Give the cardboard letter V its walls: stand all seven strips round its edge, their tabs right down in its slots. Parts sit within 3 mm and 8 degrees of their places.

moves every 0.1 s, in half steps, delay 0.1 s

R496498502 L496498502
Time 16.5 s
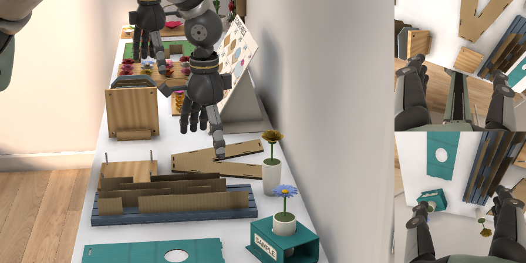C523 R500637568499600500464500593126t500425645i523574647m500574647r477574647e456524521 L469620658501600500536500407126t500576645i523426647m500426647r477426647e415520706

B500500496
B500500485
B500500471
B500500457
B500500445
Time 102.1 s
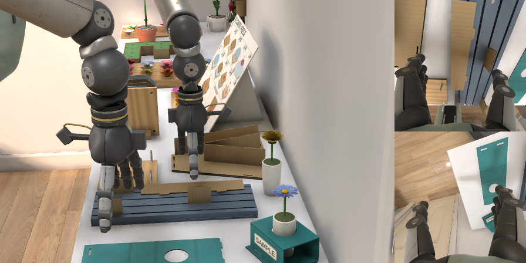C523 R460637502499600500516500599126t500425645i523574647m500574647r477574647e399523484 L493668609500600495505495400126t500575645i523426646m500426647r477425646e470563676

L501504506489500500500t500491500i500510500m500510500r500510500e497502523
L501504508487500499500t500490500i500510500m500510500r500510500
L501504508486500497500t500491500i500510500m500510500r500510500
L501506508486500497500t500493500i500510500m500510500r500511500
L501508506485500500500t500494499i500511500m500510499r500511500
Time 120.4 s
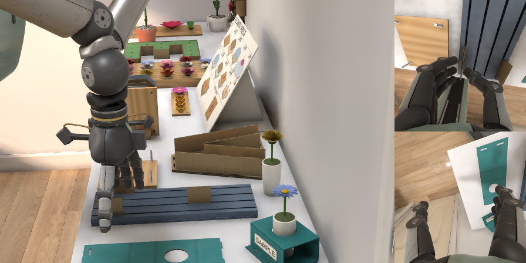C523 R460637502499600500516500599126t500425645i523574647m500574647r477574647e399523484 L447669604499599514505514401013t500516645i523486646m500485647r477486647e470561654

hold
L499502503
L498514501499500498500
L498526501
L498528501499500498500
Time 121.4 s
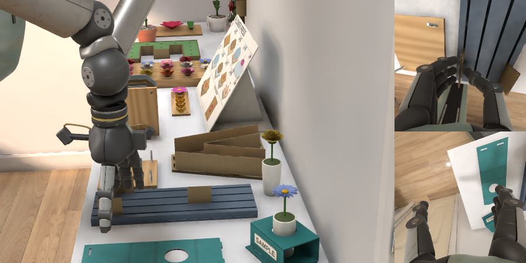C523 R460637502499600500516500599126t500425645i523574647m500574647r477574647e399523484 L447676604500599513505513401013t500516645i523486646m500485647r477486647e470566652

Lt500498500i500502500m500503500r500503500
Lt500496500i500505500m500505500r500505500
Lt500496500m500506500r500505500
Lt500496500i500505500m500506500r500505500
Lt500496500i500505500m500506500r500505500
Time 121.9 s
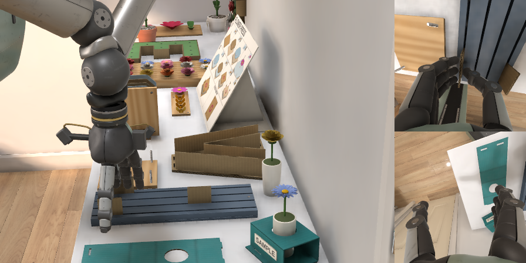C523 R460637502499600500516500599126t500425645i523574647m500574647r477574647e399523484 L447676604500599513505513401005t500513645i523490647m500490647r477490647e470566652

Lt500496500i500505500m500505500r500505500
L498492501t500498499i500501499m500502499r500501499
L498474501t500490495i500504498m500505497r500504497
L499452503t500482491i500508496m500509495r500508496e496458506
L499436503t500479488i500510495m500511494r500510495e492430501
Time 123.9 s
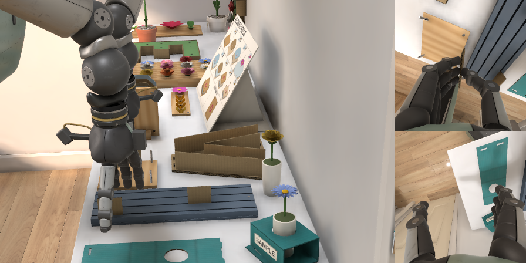C523 R460637502499600500516500599126t500425645i523574647m500574647r477574647e399524484 L454659616495599513538514409000t500509644i523493646m500494647r477494646e468551671

L524498542500462500500
L522500541500464500500
L522500543501464502500
L522500543501462502500
L524498542500462500500
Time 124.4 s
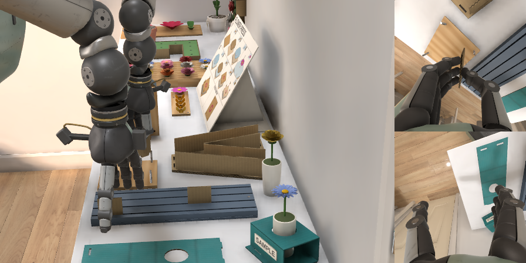C523 R460637502499600500516500599126t500425645i523574647m500574647r477574647e399524484 L460659627489599510567515428000t500509644i523493646m500494647r477494646e467553686

L522498541502464499500e489500541
L522498541503464501500e489500540
L523500540500462500500e486504543
L524500542500462500500
L522498541500464500500
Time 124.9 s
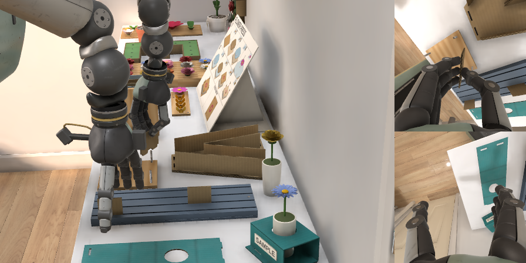C523 R460637502499600500516500599126t500425645i523574647m500574647r477574647e399524484 L467659638486599506589515456000t500509644i523493646m500494647r477494646e463554699

L522498541500464500500
L523500540501462502500
L521500539501462502500
L520504537502464499500
L516512532502470499500
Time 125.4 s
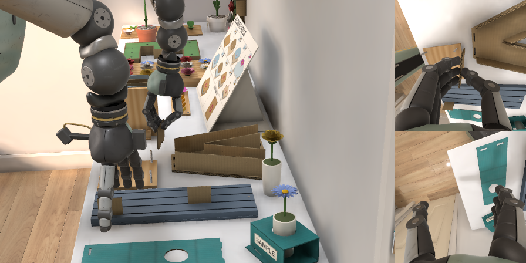C523 R460637502499600500516500599126t500425645i523574647m500574647r477574647e399524484 L474659648483599501598517490000t500509644i523493646m500494647r477494646e458557709

L512522523500478500500
L508540514500486500500
L503554507
L499554503500500500500e512524486
L499542503
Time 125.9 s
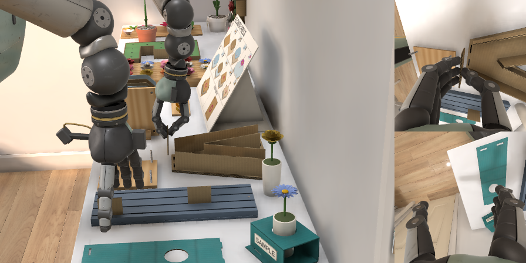C523 R460637503499600500516500599126t500425645i523574647m500574647r477574647e399523484 L477669653483599499598517504000t500509644i523493646m500494647r477494646e458563710

L498522501
hold
L498498501
hold
hold
hold
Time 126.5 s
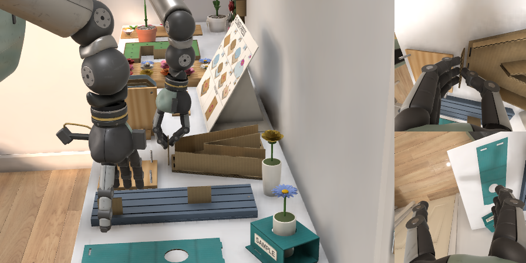C523 R460637502499600500516500599126t500425645i523574647m500574647r477574647e399523484 L477674653483599499598517504000t500509644i523493646m500494647r477494646e459564710

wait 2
L503498503
L508500503
L510500504
L509502505
L506502504
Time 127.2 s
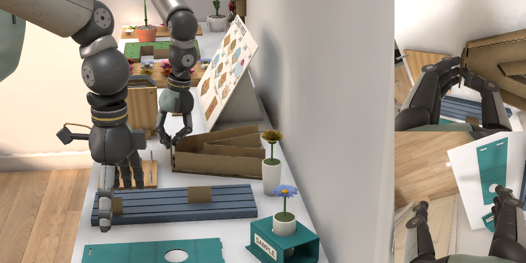C523 R460637502499600500516500599126t500425645i523574647m500574647r477574647e399523484 L479674654483599499598517504000t500509644i523493646m500494647r477494646e459564709

L503502503
L501504502
L501506502
L498506501
L498508501
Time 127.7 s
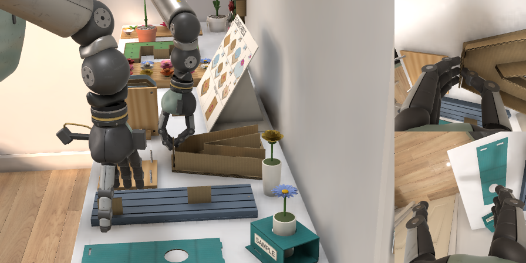C523 R460637502499600500516500599126t500425645i523574647m500574647r477574647e399523484 L480676654483599499598517504000t500509644i523493646m500494647r477494646e459565709

L498510501
L498512501
L496512502
hold
L496512502
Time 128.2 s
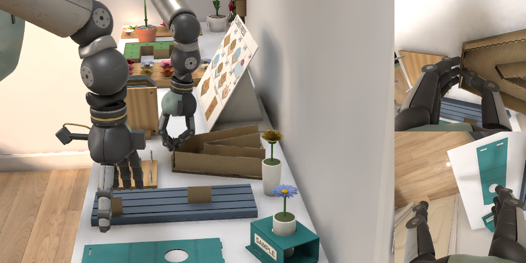C523 R460637502499600500516500599126t500425645i523574647m500574647r477574647e399523484 L480676654483599499599517504000t500509644i523493646m500494647r477494646e460566708

hold
hold
L494502502
L492486501
L487482501
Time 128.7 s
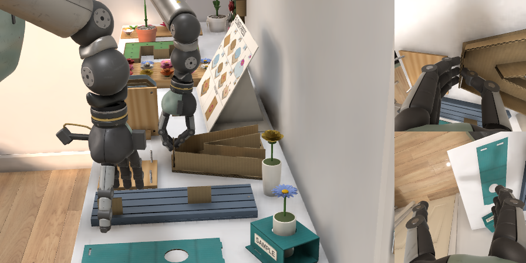C523 R460637502499600500516500599126t500425645i523574647m500574647r477574647e399524484 L480675654483599499598517504000t500509644i523493646m500494647r477494646e459565709

L478488500
L480494500
hold
hold
hold
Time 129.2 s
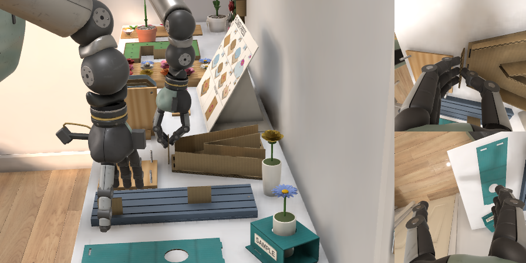C523 R460637502499600500516500599126t500425645i523574647m500574647r477574647e399523484 L477673654483599499599517504000t500509644i523493646m500494647r477494646e458565710

L498500501
hold
hold
hold
L503500501
L510500502
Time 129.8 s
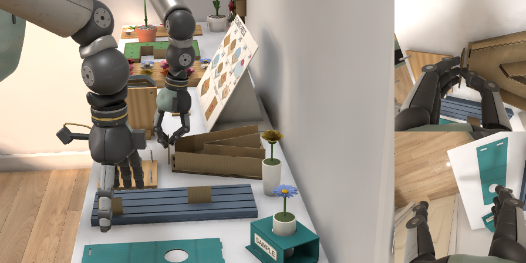C523 R460637502499600500516500599126t500425645i523574647m500574647r477574647e399523484 L477674654483599499598517504000t500509644i523493646m500494647r477494646e458565710

L512502502
L510502502
L505502502
L503502501
L501504502
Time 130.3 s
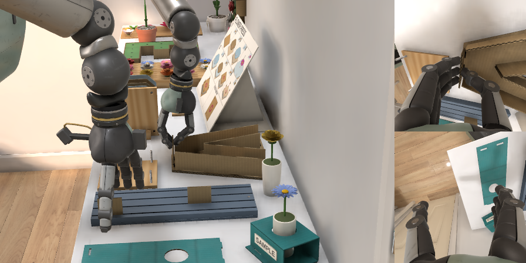C523 R460637502499600500516500599126t500425645i523574647m500574647r477574647e399523484 L480674654483599499598517504000t500509644i523493646m500494647r477494646e459565709

L501506502
L498508501
L498508501
L498508501t500482491i500511495m500513494r500511495
L498508501
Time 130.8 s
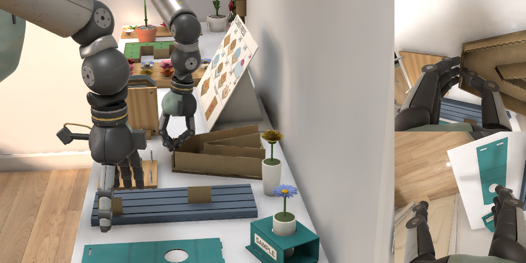C523 R460637502499600500516500599126t500425645i523574647m500574647r477574647e399523484 L480677654483599499598517504000t500509644i523493646m500494647r477494647e459566709

L498506501
hold
hold
Lt500491496i500505498m500506497r500506497
Lt500501500i500501500m500501500r500501500
Li500499500m500499500r500499500
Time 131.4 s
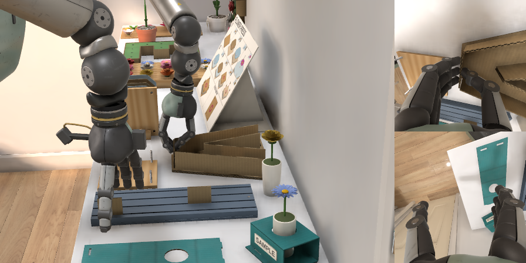C523 R460637502499600500516500599126t500425645i523574647m500574647r477574647e399523484 L480677654483599499598517504000t500510644i523493646m500493647r477493647e460567709

hold
Lt500500499i500499500m500499500r500499500
Lt500501500i500499500m500499500r500499500
Lt500505500i500495500m500495500r500495500
Lt500506501i500494500m500493500r500493500
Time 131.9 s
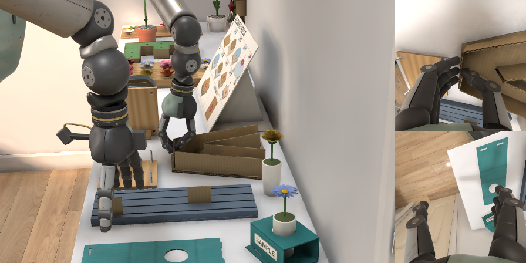C523 R460637502499600500516500599126t500425645i523574647m500574647r477574647e399523484 L480678654483599499598517504003t500512644i523491647m500491647r477491647e460567708

Lm500495500r500495500
Lt500502501
Li500499500
L498496501
L498486501t500499500
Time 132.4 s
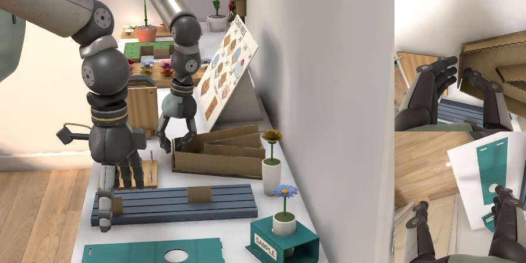C523 R460637502499600500516500599126t500425645i523574647m500574647r477574647e399523484 L480678654483599499598517504013t500517645i523486647m500486647r477486647e460567709

L498468501
L498456496500496500500e497472503
L502454488500492500500
L505466476500486500500
L507484465500474500500
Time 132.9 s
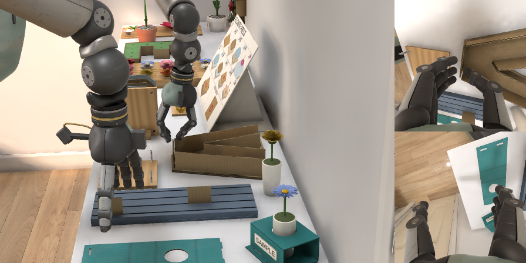C523 R460637503499600500516500599126t500425645i523574647m500574647r477574647e399523484 L481669653483599498598517508013t500516645i523486647m500486647r477486647e459562709

L510494457500468500500
L511500454502464499500
L511502450502464499500
L511500450499464498500
L509500450499464498500
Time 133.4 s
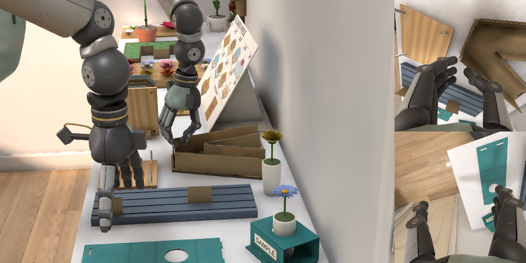C523 R460637502499600500516500599126t500425645i523574647m500574647r477574647e399523484 L484668638485599493590516541013t500516645i523486647m500486647r477486647e463565702

L510500452500464500500
L512500451502464499500
L512500451502464499500
L511500450499464498500e512508467
L509500450499464498500
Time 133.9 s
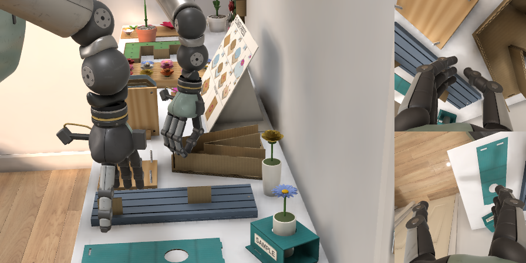C523 R460637502499600500516500599126t500425645i523574647m500574647r477574647e399523484 L488668626488599490572516567013t500516645i523486647m500486647r477486647e466568695

L509500450502464499500
L512500451502464499500
L512500451499464498500
L512500451499464498500
L510502452499466498500
